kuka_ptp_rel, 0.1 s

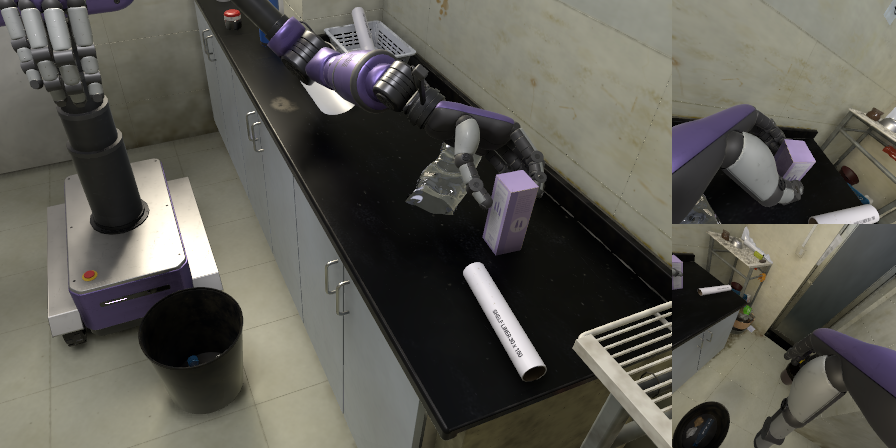R joints 111 9 -82 105 70 -99 93, 657 91 1119, 0 0 -100, 100 0 0, 168, tips 26 -18 216, 37 182 218, 7 183 219, -22 184 213, -49 181 180. L joints 35 36 -3 78 -2 -51 109, 1019 829 871, 86 -9 -50, -10 -100 0, 82, tips 27 -27 218, 37 -136 219, 7 -136 219, -22 -137 213, -48 -140 191. Torso joints 388. Camera 1745 172 1578, -71 27 -65, 36 93 -1

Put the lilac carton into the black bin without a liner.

L: PTP_REL {A1 0.15, A2 -0.16, A3 -0.05, A4 -0.33, A5 -0.17, A6 0.20, A7 0.03}
L: GRIP(79.6)
L: SET_thumb({thumb_x 1.0, thumb_y -5.1, thumb_z 0.0})
L: SET_index({index_x 0.0, index_y 2.0, index_z 0.0})
L: SET_middle({middle_x 1.0, middle_y 2.1, middle_z 0.0})
